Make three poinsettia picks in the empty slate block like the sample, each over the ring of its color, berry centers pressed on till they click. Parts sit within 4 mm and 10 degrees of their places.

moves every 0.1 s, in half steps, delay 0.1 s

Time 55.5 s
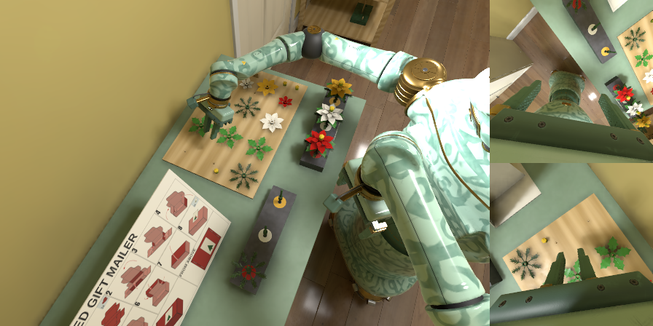C564 R462715386471592473432500574025e543666431 L551660301500600500476500597110e575618235

R471526586504502497500
R475524577
R481516555502502500500
R489508533
R495502515
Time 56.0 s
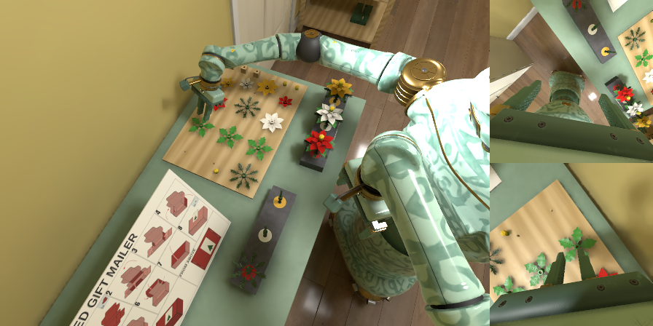C564 R454722408472593475433500575025e541667428 L551660301500600500476501597110e575618235

hold
hold
hold
R497510495
R490522490
R485534485
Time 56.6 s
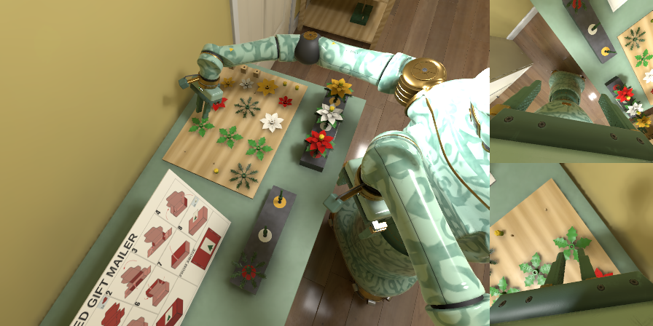C564 R453723409472593475434500575025e540668427 L551660301500600500476501597110e575618235

R485540485
R489534488
R494524493
R500518498
R500516500
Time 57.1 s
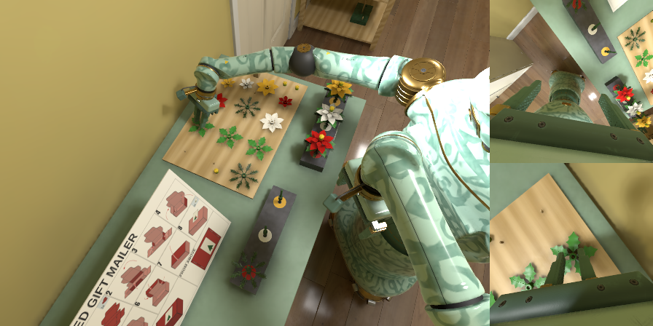C564 R450732406472593475434500575025e537672420 L551660301500600500476501597110e575618235

R500508500
hold
hold
R500498500500500500496
hold
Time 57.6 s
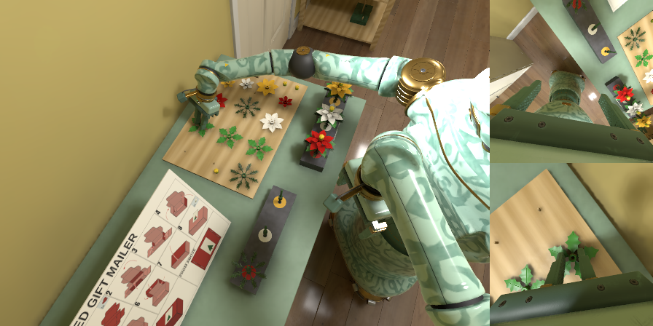C564 R449735406472593475434500575025e536673419 L551660301500600500476501597110e575618235

hold
R502498500
hold
hold
R502500500500500500496
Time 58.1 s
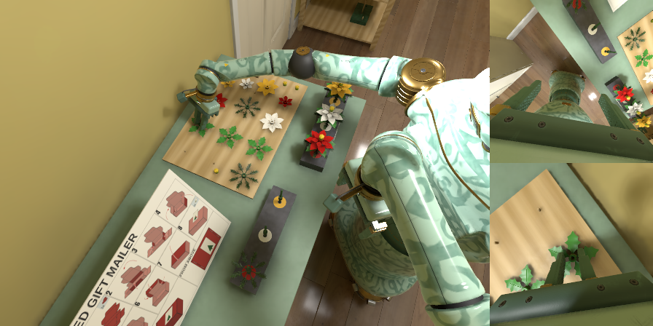C564 R449735406472593475434500575021e536673418 L551660301500600500476501597110e575618235

hold
R500498502500500500496
hold
R502498500500500500496
hold
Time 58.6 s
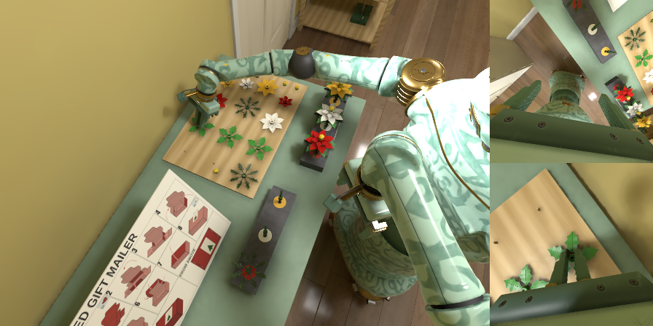C564 R449735406472593475434500575014e536673418 L551660301500600500476501597110e575618235

R500496500500500500496
R500488500
R502476498
R505458493
R509444484
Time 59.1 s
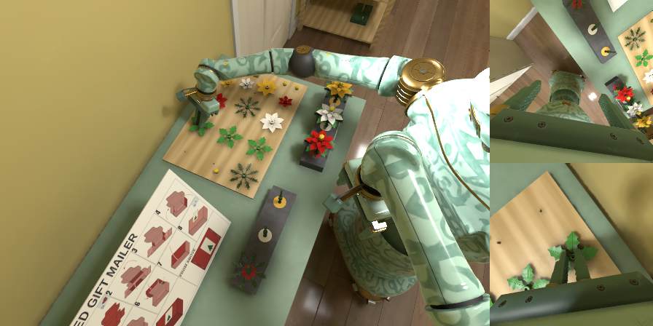C564 R449732406472593475434500575014e536672419 L551660301501600500476501597110e575618235

R520440459
R532442430
R539450414
R544454407
R543458405
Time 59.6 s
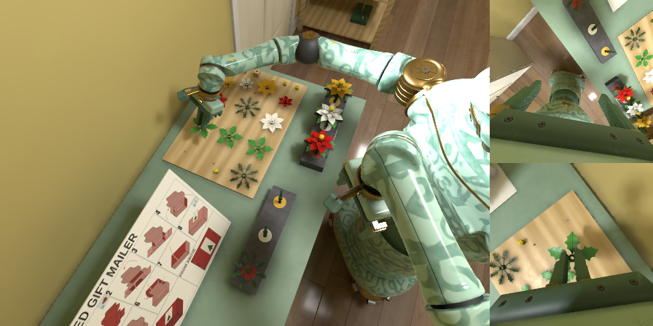C564 R456718392472593476434499575014e540666427 L551660301501600500476501597110e575618235

R543460405
R545462405
R545466405500498500500
R545468403
R545470403
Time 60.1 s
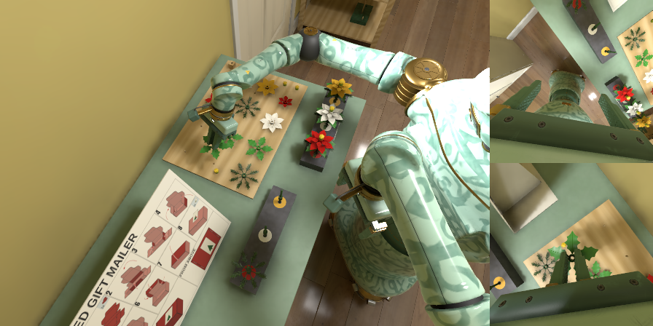C564 R468708367472593476433500575014e539662426 L551660301501600500476501597110e575618235

R544474401
R544476401
R546478400
R546482400
R547486402
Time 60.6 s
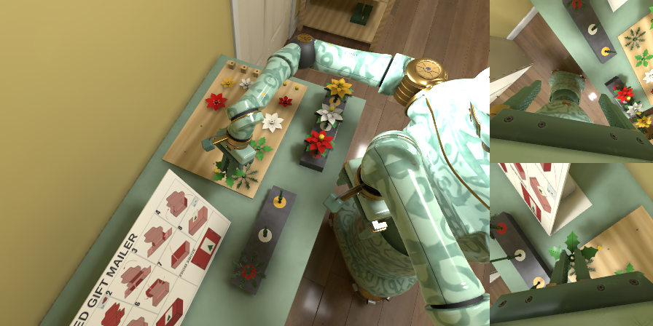C564 R480701340472593476433500574014e533659414 L551660301501600500476501597110e575618235

R546488400
R546490400
R546494400
R546498400500498500500
R547500402
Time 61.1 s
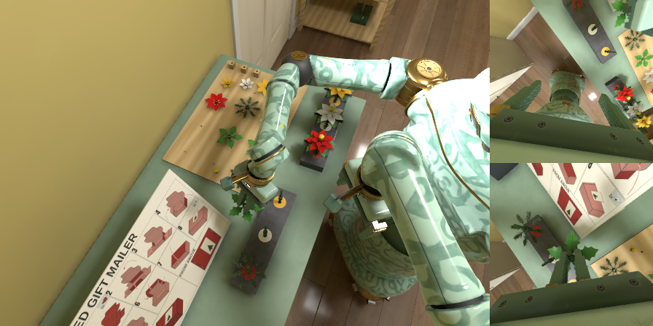C564 R493698313473593476433500574014e528657395 L551660301501600500476501597110e575618235

R544502407
R539504416
R530504440
R519502463
R509500484
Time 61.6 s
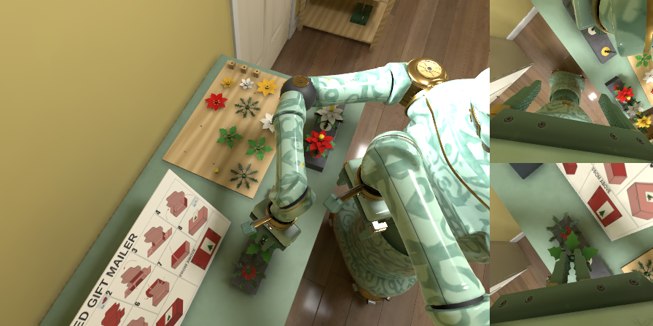C564 R503700290473593476433499574014e527656375 L551660301501600500476501597110e575618235

hold
hold
hold
R492498493
R482498483
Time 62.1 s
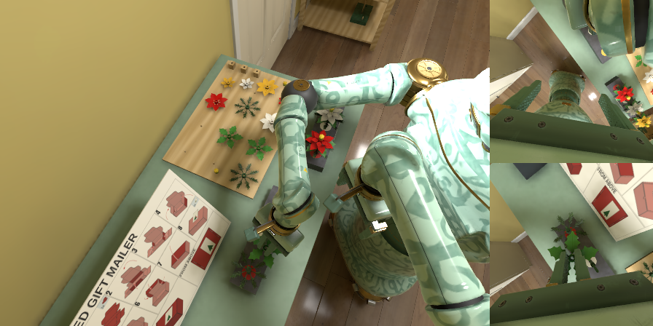C564 R504700288473593475433500574014e528656373 L551660301500600500476501597110e575618235

R469498470
R459500462
R460500464
R467502470498500502500
R480506482
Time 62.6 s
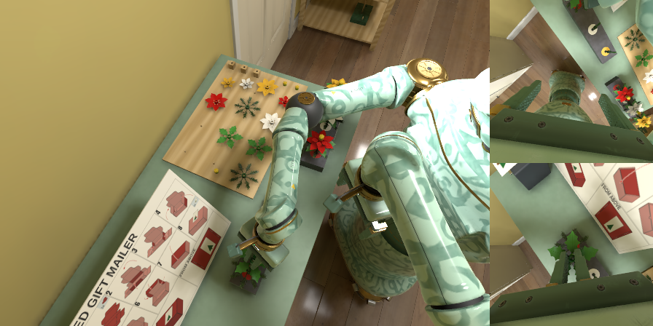C564 R495700280473593476433500574014e530656363 L551660301501600500476501597110e575618235

R490510492
R497514496
R500516500
R500520502
R500524502
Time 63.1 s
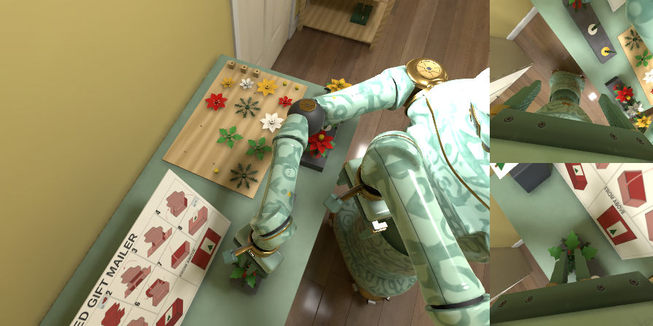C564 R493704278473593475432500574014e531658359 L551660301500600500476501597110e575618235

R500532500
R500538500
R502530500
R502518502
R502508502
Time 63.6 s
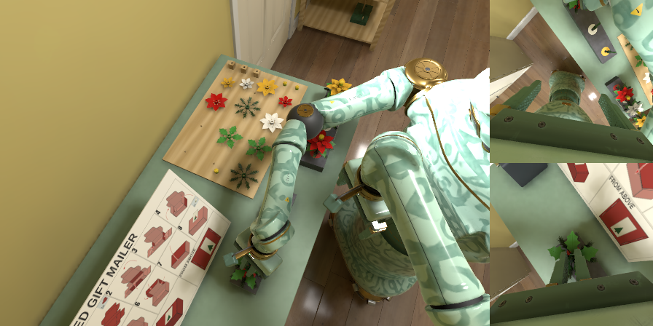C564 R493712278473593475432500574014e531663360 L551660301501600500476501597110e575618235

hold
hold
hold
R500498500500500500512
hold
hold
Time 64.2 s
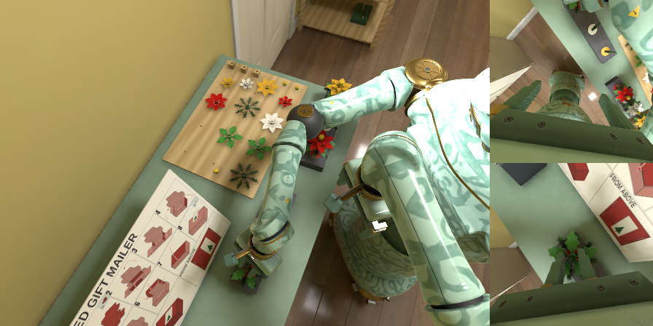C564 R493713278473593475432500574026e531664360 L551660301500600500476501597110e575618235

hold
R503492504
R507480505e497498507
R513460512
R520438518
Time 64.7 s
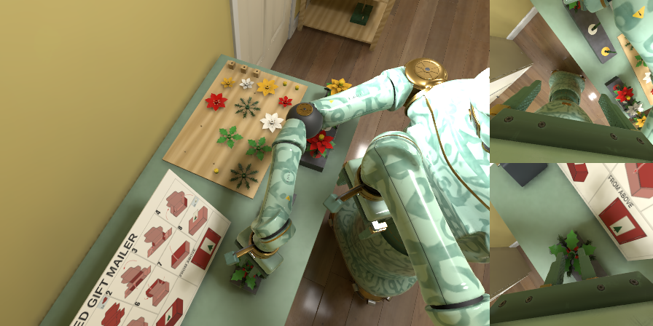C564 R494710278473593475432500574026e531663360 L551660301501600500476501597110e575618235

R518430537
R508444566
R494468589498500500500
R485488601
R481500604498500500500
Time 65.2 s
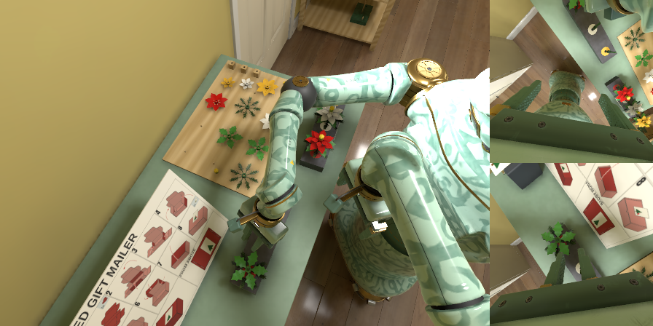C564 R495697295472592474433500574026e527656376 L551660301500600500476500597110e575618235

R482506606498500502500
R482508606
R480508607500502500500
R479508605498502500500
R479510605498500502500
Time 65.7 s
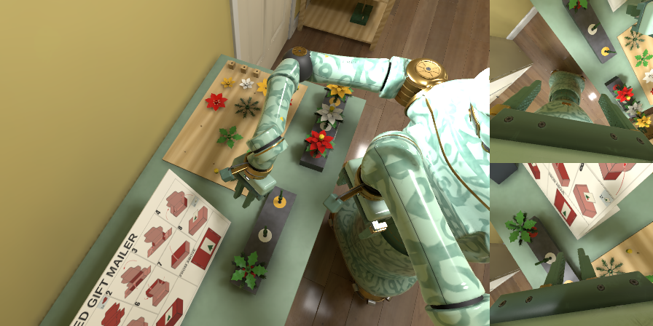C564 R490698320470591473433500574026e529658403 L551660301500600500476500597110e575618235

R481512604498500502500
R481512604
R481514604
R481514602498500502500
R481516604
